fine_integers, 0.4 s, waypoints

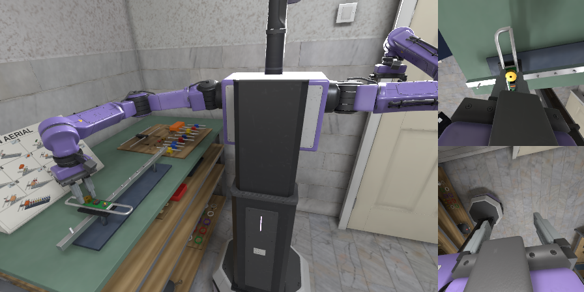R 322 -442 1066, 0 0 -100, 0 -100 0, 94. L -368 523 905, 0 0 -100, 94 -34 0, 23. Base. Camera -732 -41 1315, 85 28 -45, 28 -96 -5
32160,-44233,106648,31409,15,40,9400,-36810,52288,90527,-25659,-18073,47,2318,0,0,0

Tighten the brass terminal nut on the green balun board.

32188,-44198,106648,31408,19,37,9400,-36825,52280,90525,-30823,-5864,19,24,4,0,1
